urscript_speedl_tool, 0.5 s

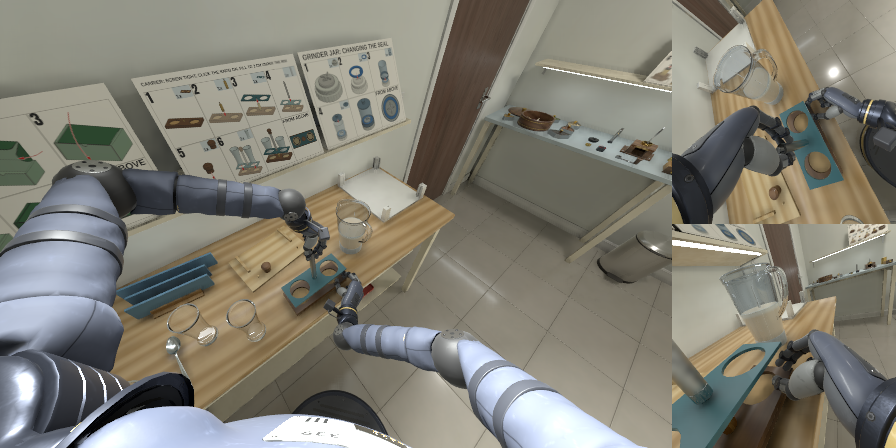R 18 747 409, -42 50 76, 76 -26 60, 14, tips 16 32 124, 23 61 126, 6 62 125, -10 40 66, -21 39 60. L -72 566 389, -23 94 -25, -64 -34 -69, 13, tips 16 -33 124, 24 -59 125, 6 -62 126, -10 -41 57, -22 -41 51. Base. Head 11 48. Camera 779, 0 74 67, 100 0 0

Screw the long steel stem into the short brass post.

speedl(in_tool([0.000, 0.000, 0.000, 0.00, 0.00, 0.00]), a=5) # right
rq_move(213) # right
set_thumb([0.000, 0.000, 0.000]) # right
set_index([0.000, 0.000, 0.000]) # right
set_middle([0.000, 0.000, 0.000]) # right
set_ring([0.000, 0.000, 0.000]) # right
set_little([0.000, 0.000, 0.000]) # right
speedl(in_tool([0.001, 0.001, 0.000, 0.00, -0.66, 1.82]), a=5) # left
rq_move(255) # left
set_thumb([0.001, -0.007, -0.003]) # left
set_index([0.000, 0.003, -0.001]) # left
set_middle([0.000, 0.002, -0.001]) # left
set_ring([0.000, -0.003, -0.001]) # left
set_little([0.000, 0.000, 0.000]) # left
set_base([0.000, 0.000, 0.000])
set_head([0.00, 0.00])
